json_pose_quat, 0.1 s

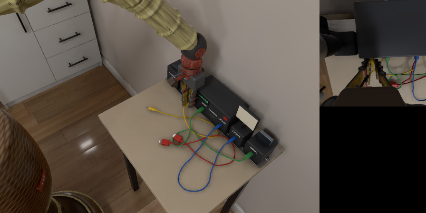R 679 317 53, 3 2 -100, 55 -84 0, 10. Camera 541 -319 828, 2 63 -78, 100 -5 -1
{"arm": {"position": [0.679, 0.317, 0.053], "rotation": [0.007, -0.958, -0.285, -0.020], "gripper": 0.010}}

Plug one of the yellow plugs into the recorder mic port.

{"arm": {"position": [0.682, 0.319, 0.054], "rotation": [0.008, -0.958, -0.285, -0.024], "gripper": 0.000}}
